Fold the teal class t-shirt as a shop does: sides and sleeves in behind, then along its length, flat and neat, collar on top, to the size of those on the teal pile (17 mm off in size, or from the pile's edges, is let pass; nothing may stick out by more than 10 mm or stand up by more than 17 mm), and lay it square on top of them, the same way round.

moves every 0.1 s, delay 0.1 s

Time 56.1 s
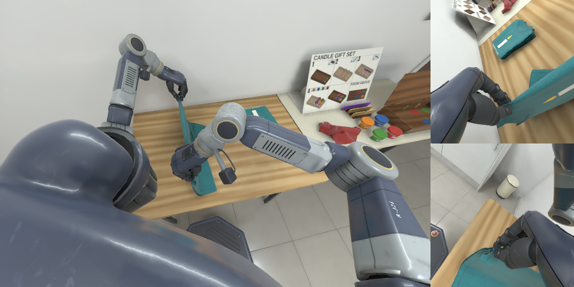C556 R480610293500600500403500478000t514539625i522550626m502549625r487547622l473548609e579576284 L459610386500600500403500478000t517463625i522448626m508450626r488453622l472451609e420595318 E530556

hold
hold
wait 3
R493508497 L493507496
R485516495 L485516494500501501500
R482519493 L481519494
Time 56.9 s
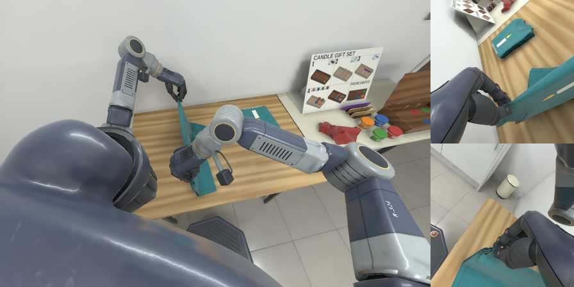C556 R479611293500600500403500478000t514539625i522550626m502549625r487547622l473548609e577576285 L458611385500600500403500478000t517463625i522448626m508450626r488453622l472451609e420596317 E530556

R482518494 L481518495e494505490
R483519495 L482518495e494505490
R484519495 L484518495e496506491
R484518495 L484518495e497506492
R484518495500501500500 L484518495e498505492
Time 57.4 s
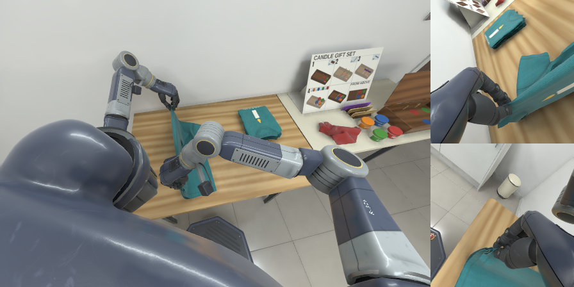C556 R469622290500600500403500478000t514539625i522550626m502549625r487547622l473548609e570581286 L448622383500600500402500478000t517463625i522448626m508450626r488453622l472451609e417600311 E530556

R485518495 L484517496
R485518495 L485517496
R486517495 L486517495
R486516496 L486516495
R487516496e487504500 L486515496
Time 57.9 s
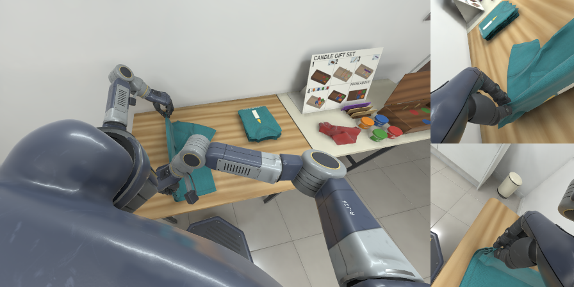C556 R460633288500600500402500478000t514539625i522550626m502549625r487547622l473548609e562585285 L439633381500600500402500478000t517463625i522448626m508450626r488453622l472451609e417603307 E530556

R487516495 L487515496
R488515496 L488515496
R489515496 L489514497
R490514496 L489513497
R490513497 L490513496
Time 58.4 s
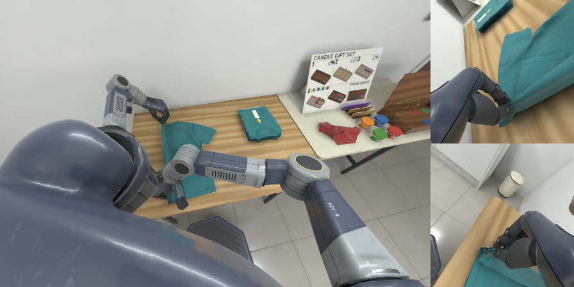C556 R453642287500600500402500478000t514539625i522550626m502549625r487547622l473548609e555589285 L432642379500600500402500478000t517463625i522448626m508450626r488453622l472451609e416605304 E530556

R490512496 L490512496
R491511496 L491510497
R491510497 L491509497
R491509497 L491508497
R491507496 L491507497
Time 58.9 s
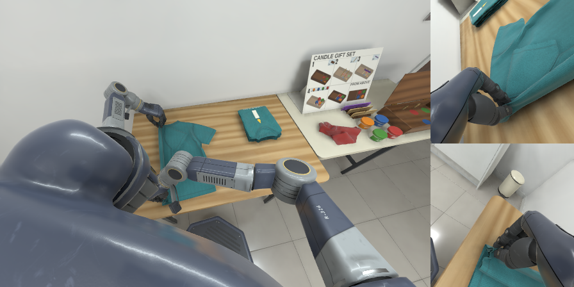C556 R447649285500600500402500478000t514539625i522550626m502549625r487547622l473548609e549591283 L426649378500600500402500479000t517463625i522448626m508450626r488453622l472451609e416606303 E530556

R491506496 L491506497
R492505497 L492504497
R494504497 L493503497
R497503498e495497501 L496502498
Re497497501
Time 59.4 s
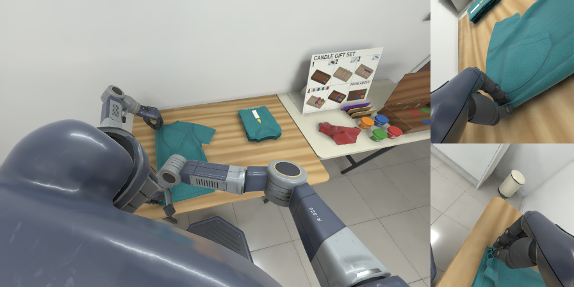C556 R443652284500600500402500478000t514539625i522550626m502549625r487547622l473548609e545593282 L422652377500600500402500478000t517463625i522448626m508450626r488453622l472451609e415606302 E530556

R500499499
hold
Rt506541478i496477488l500501500 Li497523489r500499500
R499499497t505529486i498486493m502496497r499505500l498506501 L499499498t502470485i498514493m497506495r499494500l499495501
R497499497t502505496i499504499m501509499r500513500l498513501 L498499497500499500500t500494496i499495500m497494499r500488501l498487501
R497499497t500487500i498516500m501519501r500517500l500518500 L498499498t499511500i499486500m498485500r499480500l499480501
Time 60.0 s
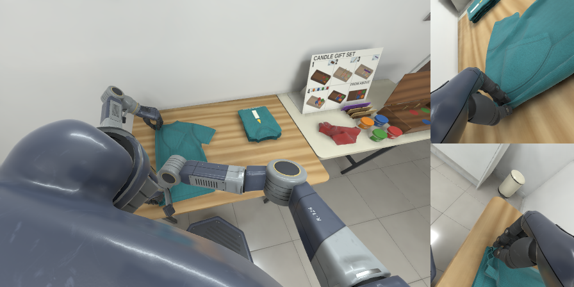C556 R443652284500600500402500478000t515539625i523551626m502549625r487548622l472550609e544592282 L421652377500600500402500479000t517463625i522448626m507449626r487452622l472450609e415606302 E530556

R498499498t500483501i497518500m501514500r500516500 L498499498t498515500i499483500m498487499r500484500l501486500
R498499498t501482501i498516499m501513500r500511500 L498498498t498517501i499486499m498486500r500490499l501493499
R498499499t500493500i499506500m501505500l501506500 L498498498t499507500i500495499m499493500r501496499l501495499
R498499499i500501500 L498499498t500501500m500497501
R498499498t500501500 L498499498r500499500
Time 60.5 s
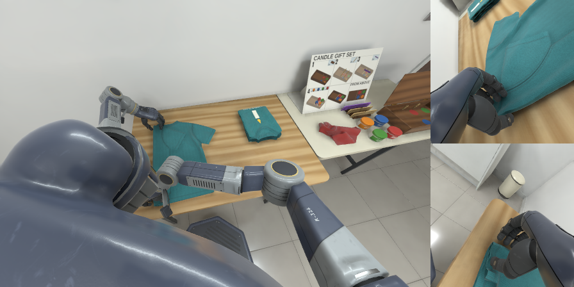C556 R441652284500600500402500478032t515523624i521571625m504570625r487569622l472569609e542592282 L420652377500600500403500478032t515477624i521430625m504430625r487431621l472431610e415605302 E530556

R498500498i500499500 L498499498
R498500498 L498498498
R498499498 L498498498
R498498498 L498498498
R498495498 L498495498
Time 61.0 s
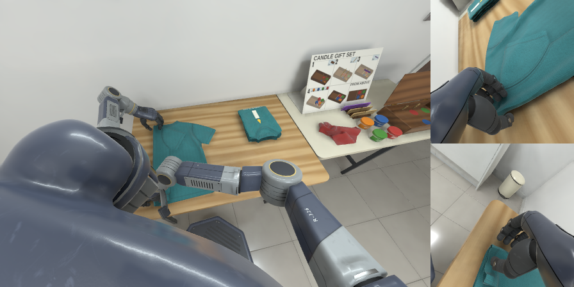C556 R440652283500600500402500478031t515524624i521570625m504570625r487570622l473572610e541592282 L419652376500600500403500478031t515476624i521430625m504430626r487430621l472428609e415605302 E530556

R498491498 L497490498
R498488498 L497487498
R498487498 L498486498e494494501
R499486499 L500486499
R500485499500499500500 L501485499
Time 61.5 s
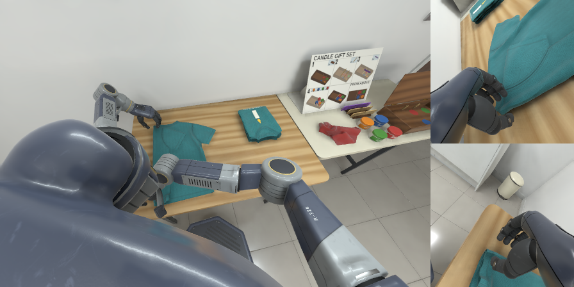C556 R438647283500600500402500478030t515524624i521570625m504570625r487570622l473572610e540590283 L417647376500600500403500478031t515476624i521430625m504430626r487430621l472428609e413603302 E530556

R502485499 L502484499
R502485499 L502484499
R503485499e502490505 L503485499
R504486499 L503486499
R504488500 L504487499
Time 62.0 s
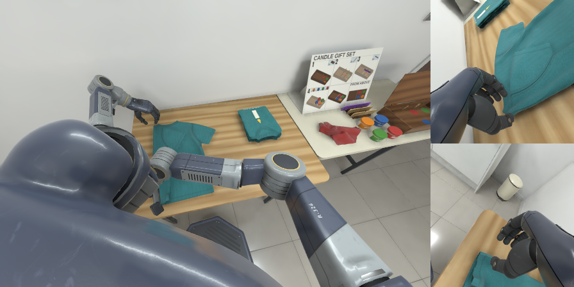C556 R439640283500600500403500478030t515524624i521570625m504570625r487570622l473572610e541586285 L418640376499600500403499478031t515476624i521430625m504430626r487430621l472428609e411602302 E530556

R503490499 L504488500
R502493499
L501497499
hold
hold
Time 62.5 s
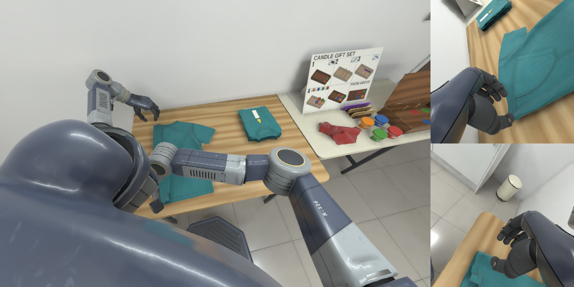C556 R440635283500600500403500478030t515524624i521570625m504570625r487570622l473572610e542584286 L419635376500600500403500478031t515476624i521430625m504430626r487430621l472428609e411601303 E530556

R505500500 L507499498
R510501501 L513500498
R512501501 L517500498
R513501501 L518500498
R514501502 L519501497500500499500
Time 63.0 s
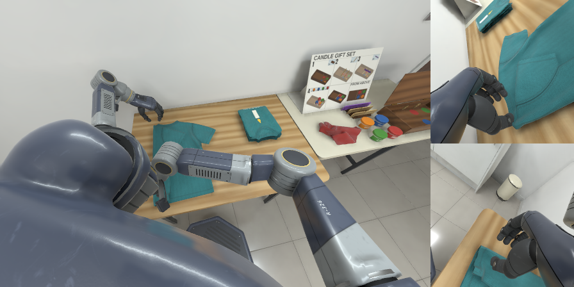C556 R443635284500600500403500478030t515524624i521570625m504570625r487570622l473572610e546584286 L424635376500600500403499478031t515476624i521430625m504430626r487430621l472428609e413603302 E530556

R515501503 L521501497
R516501503 L523500498e505505498
R517501503 L525500498e505505498
R519501503 L527501497
R520501503 L528501497
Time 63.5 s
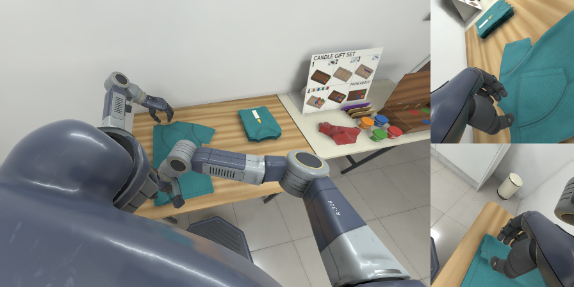C556 R453636287500600500403500477030t515524624i521570625m504570625r487570622l473572610e554586286 L437636376500600500403500478031t515476624i521430625m504430626r487430621l472428609e416607301 E530556

R520502504 L528501497
R520502504e517500498 L528501497
R521501504 L530501497
R521501505 L530501498
R521502504 L530501497
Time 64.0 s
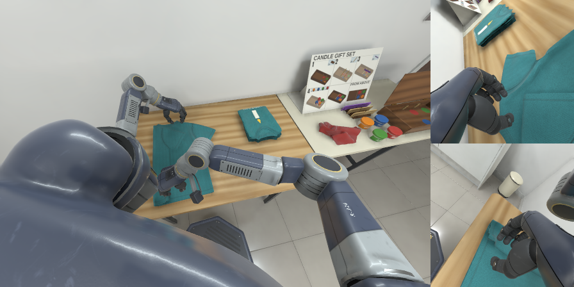C556 R464637290500600500403500478030t515524624i521570625m504570625r487570622l473572610e564587284 L453637375500600500403500478031t515476624i521430625m504430626r487430621l472428609e421611301 E530556

R521502504 L530500497
R521502504 L530501497
R521502504 L529501497e506502503
R520501504 L529501498
R519501503e515499495 L527501498
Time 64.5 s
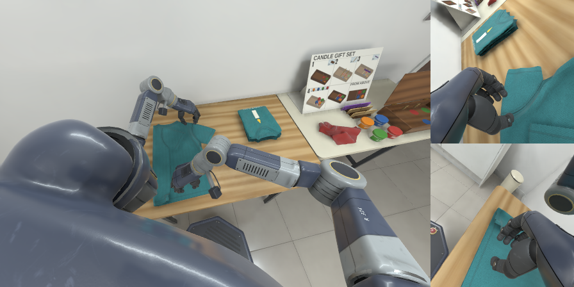C556 R475638293500600500403500478030t515524624i521570625m504570625r487570622l473572610e574590281 L469638374500600500403500478031t515476624i521430625m504430626r487430621l472428609e426614303 E530556

R518501503 L526501497
R518501504 L525500497
R517501503 L523500497
R515501503500501500500 L522500498
R514501502 L520500498501501500500
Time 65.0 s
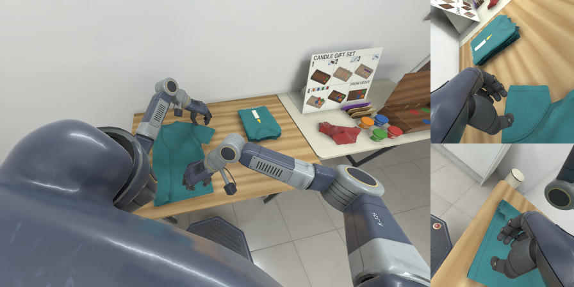C556 R485639296500600500403500478030t515524624i521570625m504570625r487570622l473572610e581590277 L483639374500600500403500478031t515476624i521430625m504430626r487430621l472428609e430615305 E530556

R513501502 L518501498
R512501502 L517501498
R510501501 L514500498
R506500500 L508499498
hold
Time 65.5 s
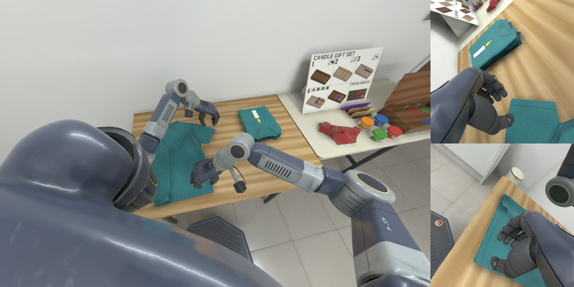C556 R491640297500600500402500478030t515524624i521570625m504570625r487570622l473572610e586591274 L492639374500600500402500479031t515476624i521430625m504430626r487430621l472428609e433615307 E530556

hold
hold
R500503499 L500503498
R500506499 L500506499
R500508499 L501508499
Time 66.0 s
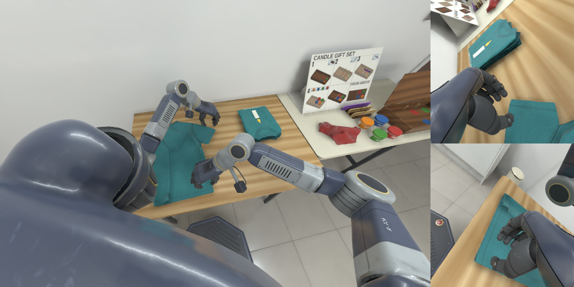C556 R491641297500600500402500478030t515524624i521570625m504570625r487570622l473572610e586591274 L492641373500600500402500478031t515476624i521430625m504430626r487430621l472428609e434615307 E530556

R500509499e499501500 L501509499
R499511499501499500500 L501511499
R499511500 L500512499500499500500
R500512499 L501512499
R500512499 L501511499
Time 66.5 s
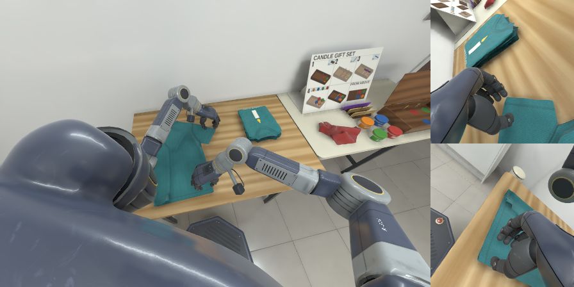C556 R491647298500600500403500478030t515524624i521570625m504570625r487570622l473572610e585593274 L492647374500600500403500478031t515476624i521430625m504430626r487430621l472428609e435617305 E530556

R500511499 L501511499
R500509499 L500510499e499501499
R500508499 L500508499e498500499
R499506499 L500506499
R500503499
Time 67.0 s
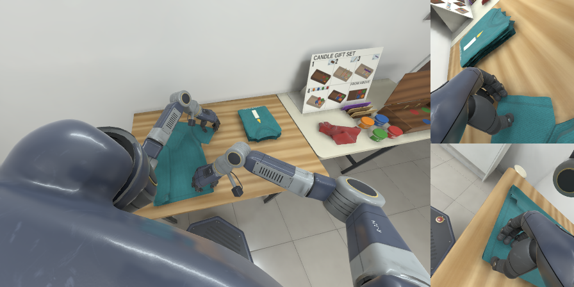C556 R491652298500600500403500477030t515524624i521570625m504570625r487570622l473572610e584596272 L492652374500600500402500478031t515476624i521430625m504430626r487430621l472428609e435618303 E530556

hold
R501500499 L500499499
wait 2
R500501499 L500501499
R500502499 L501502499
R500503499 L501503499
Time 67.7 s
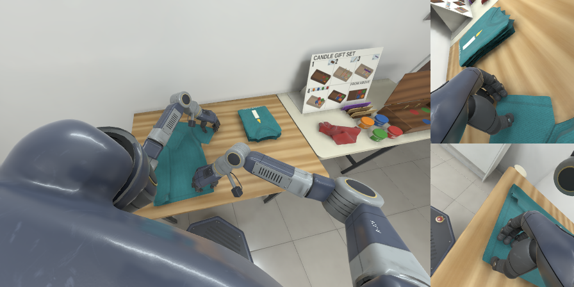C556 R491653298500600500403500478030t515524624i521570625m504570625r487570622l473572610e584597272 L492653374500600500403500478031t515476624i521430625m504430626r487430621l472428609e435618303 E530556

R500503499 L500503499
R501503498 L500504499
R501503499
Rm499500500
L500504499
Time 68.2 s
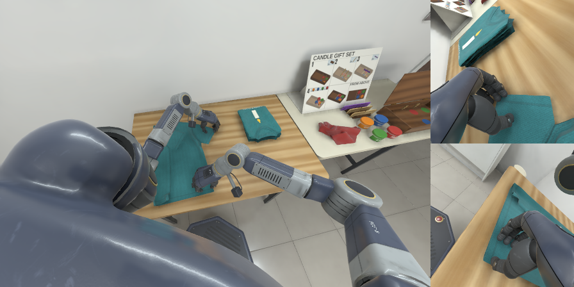C556 R490654298500600501403500478030t515524624i521569625m504569625r487570622l473572610e584597272 L492654375500600500403500478030t515476624i521431625m504431625r487430621l472428609e435619304 E530556

Ri501500500
Lt501499500
L500503499
hold
Rt500501501m500500501
hold
Ri500501500 Li500500501
Lt500498500
Rt500507500i500497501m500495500r500495500l500496500 Lt500495500i500504500m500504500r500504500l500504500
R501502499i500496500r500494500 Li500507500m500505500r500505500l500505500
Rt500508499i500495500m500494500r500494500l500495500 Lt500495500m500505500r500505500l500505500
